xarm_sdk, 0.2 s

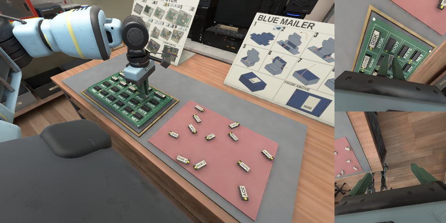R 436 -317 284, 0 0 -100, 0 -100 0, 110. L 458 381 68, -1 -1 -100, -97 -25 1, 13. Base. Head 39 46. Camera 190 51 410, 53 44 -73, 63 -77 0
right.set_servo_cartesian([435.6, -316.6, 283.6, 180.0, 0.0, 0.0])
right.set_gripper_position(850)
left.set_servo_cartesian([458.2, 381.4, 67.9, 179.4, -0.5, -75.5])
left.set_gripper_position(102)
base.move(0.0, 0.0, 0.0)
head.move(39.3, 46.5)

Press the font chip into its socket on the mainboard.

right.set_servo_cartesian([435.6, -316.8, 283.4, 180.0, 0.0, 0.0])
left.set_servo_cartesian([471.9, 405.5, 59.9, 179.8, -0.2, -87.1])
left.set_gripper_position(64)
head.move(39.2, 46.4)
